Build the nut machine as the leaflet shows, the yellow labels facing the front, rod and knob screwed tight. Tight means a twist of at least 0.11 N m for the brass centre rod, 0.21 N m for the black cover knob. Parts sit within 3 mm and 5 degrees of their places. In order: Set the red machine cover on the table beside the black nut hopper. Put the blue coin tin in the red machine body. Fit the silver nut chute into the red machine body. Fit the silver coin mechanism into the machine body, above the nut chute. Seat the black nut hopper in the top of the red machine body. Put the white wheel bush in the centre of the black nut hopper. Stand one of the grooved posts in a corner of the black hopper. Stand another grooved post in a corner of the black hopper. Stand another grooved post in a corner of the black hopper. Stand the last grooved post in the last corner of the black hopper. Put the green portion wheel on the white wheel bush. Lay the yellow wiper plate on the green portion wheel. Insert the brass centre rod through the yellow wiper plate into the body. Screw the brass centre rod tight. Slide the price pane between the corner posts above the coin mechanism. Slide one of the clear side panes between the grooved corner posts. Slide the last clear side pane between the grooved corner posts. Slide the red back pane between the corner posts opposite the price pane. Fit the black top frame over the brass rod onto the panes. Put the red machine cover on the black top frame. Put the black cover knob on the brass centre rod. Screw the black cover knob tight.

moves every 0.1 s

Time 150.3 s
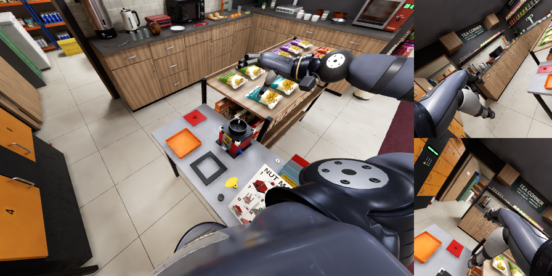C552 R532562365455582535436443551096t515485622i521608623m504608624r487609621l472607601e622528278 L366562282498582557502557418054t515500626i518402627m505458590r490460566l478461560e381545157 E473552

Li496486496m501501480
Li498495498m500500494
Lt500503499m500499496
hold
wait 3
B500500497
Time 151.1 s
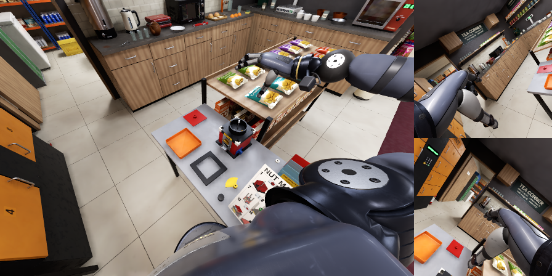C552 R532562365455582535436443551096t515485622i521608623m504608624r487609621l472607601e622528278 L366562282498582557502557418071t515512623i516396624m506456574r490460566l478461560e381545157 E473552

B500500491
B500500483
B500500474
R501500500 L501500501 B500500466
R502500500 B500500459
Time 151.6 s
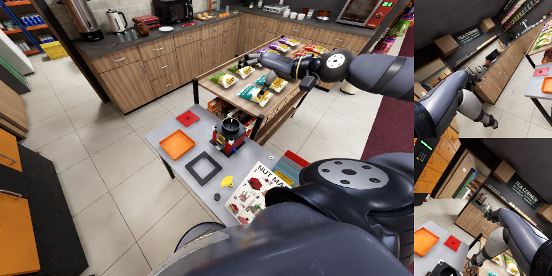C552 R532562365455582535436443551096t515485622i521608623m504608624r487609621l472607601e622528278 L366562282498582557502557418071t515512623i516396624m506456574r490460566l478461560e381545157 E473552

B500500453
B500500447
B500500441
L500500501 B500500435
R501500500 B500500430
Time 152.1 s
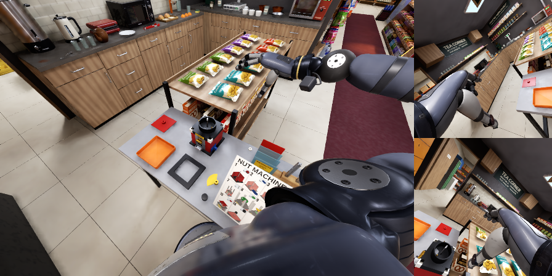C552 R532562365455582535436443551096t515485622i521608623m504608624r487609621l472607601e622528278 L366562282498582557502557418071t515512623i516396624m506456574r490460566l478461560e380545157 E473552

L501499501 B500500426
L501499500 B500500423
B500500421
B500500419
B500500418
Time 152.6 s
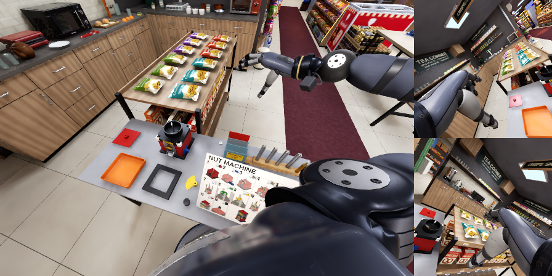C552 R532562365455582535436443551096t515485622i521608623m504608624r487609621l472607601e622528278 L367562282498582557502557418071t515512623i516396624m506456574r490460566l478461560e380545157 E473552

B500500418
B500500418
B500500419
B500500421
B500500424
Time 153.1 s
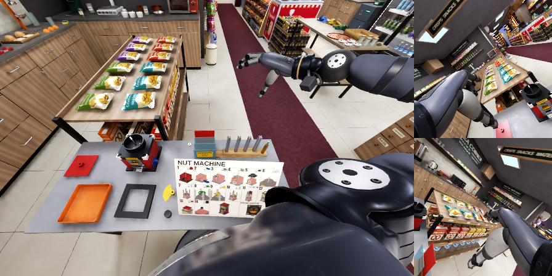C553 R532562365455582535436443551096t515485622i521608623m504608624r487609621l472607601e622528278 L367562282498582557502557418071t515512623i516396624m506456574r490460566l478461560e380545157 E473552

R500500499 B500500428
B500500432
B500500437
B500500443
B500500449
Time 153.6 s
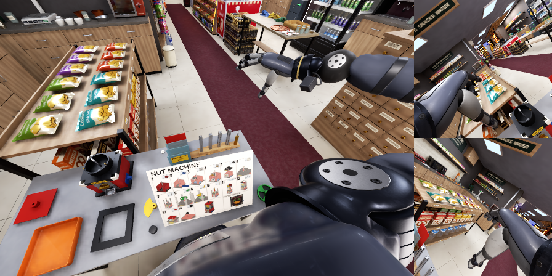C553 R532562365455582535436443551096t515485622i521608623m504608624r487609621l472607601e622528278 L367562282498582557502557418071t515512623i516396624m506456574r490460566l478461560e380545157 E473552

R499500500 L499500499 B500500455
B500500462
B500500469
L500500499 B500500477
R499500500 B500500485
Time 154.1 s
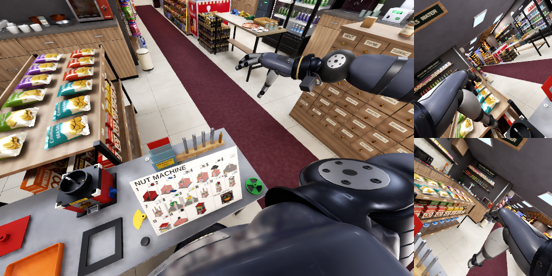C553 R532562365455582535436443551096t515485622i521608623m504608624r487609621l472607601e622528278 L366562282498582557502557418071t515512623i516396624m506456574r490460566l478461560e380545157 E473552

L499500499 B500500493
R499500500 L499500499
hold
hold
hold
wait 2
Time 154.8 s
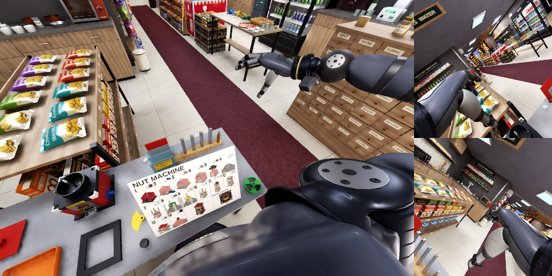C552 R532562365455582535436443551096t515485622i521608623m504608624r487609621l472607601e622528278 L366562282498582557502557418071t515512623i516396624m506456574r490460566l478461560e381545157 E473552

hold
hold
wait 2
L503509506t500486501i500508501
L507519513499501500500t500484500i500512501
L510529521497502500500t500485496i500511500
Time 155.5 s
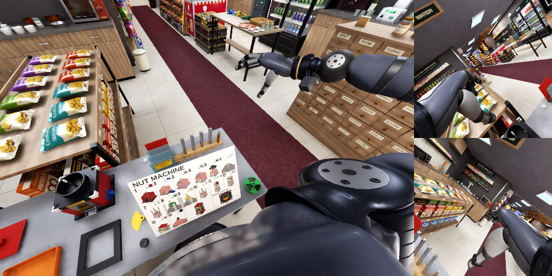C552 R532562365455582535436443551096t515485622i521608623m504608624r487609621l472607601e622528278 L368568286499583556501556417052t515498624i516407627m506456574r490460566l478461560e379545159 E473552

L513536528495503500500t500489490i500506498
L515542532494504500500t500488484i499509488
L516546534493505500500t500489487i500512482
L517547534492506501500t501488492i501510485
L517547534491506501500t500497498i501509493
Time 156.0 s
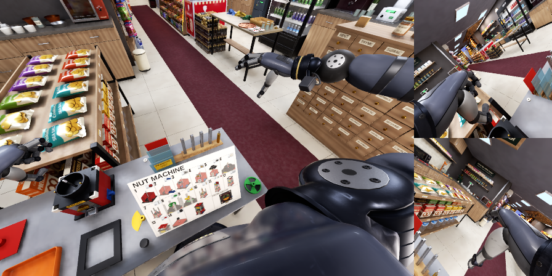C552 R532562365455582535436443551096t515485622i521608623m504608624r487609621l472607601e622528278 L376590301503589546494546412027t516482607i516422609m506456574r490460566l478461560e367549179 E473552

L517547535491506501500t501496499i501503498
L517547535491506501500i501505500
L517547535491507502500t500498499i500503499e492518552
L517547535491507502500i500502500
L516545535490507503500i500503499
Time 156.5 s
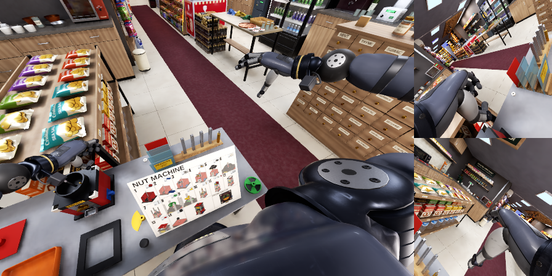C552 R532562365455582535436443551096t515485622i521608623m504608624r487609621l472607601e622528278 L387619322506596527480528406020t516478606i517429607m506456574r490460566l478461560e361560208 E473552

L517547534490507503500t500494499i501508498m500500497r500499498l501500498
L518547534491506503500t500499500i500502500m500501500r500499500l501500500
L518547535492506503500i500497501m500500501r500500501
L517548535492506503500t500503501m500500502l500500501
L516549534492506503500
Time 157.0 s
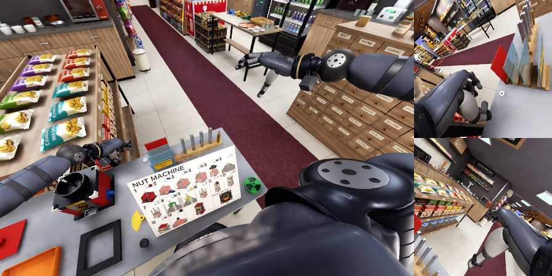C552 R532562365455582535436443551096t515485622i521608623m504608624r487609621l472607601e622528278 L396645341503600509467510406019t516477606i517429608m506456574r490460566l479461560e368572238 E473552

L516549532493505503500
L515549529494504503500e538525544
L510548521496503502500e537525534
L505544511498502502500
L501535503
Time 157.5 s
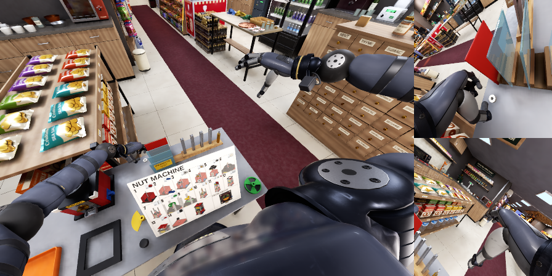C553 R532562365455582535436443551096t515485622i521608623m504608624r487609621l472607601e621528278 L402671351500600499461500408020t516477606i517429608m506456574r490460566l479461560e387587259 E473552

L499524500
L498513499
hold
hold
L500500501500500500500
